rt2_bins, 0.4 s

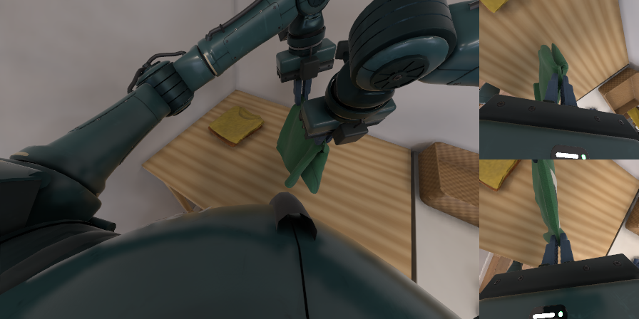R 378 -92 1036, 39 -10 -91, 31 -92 24, 7. L 517 -46 1035, 8 -23 -97, 32 -92 24, 7. Base. Head 14 53. Camera 102 18 1276, 59 15 -79, 25 -97 0

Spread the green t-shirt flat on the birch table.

0 120 126 124 140 132 109 238 122 116 124 139 132 110 240 128 128 128 128 128
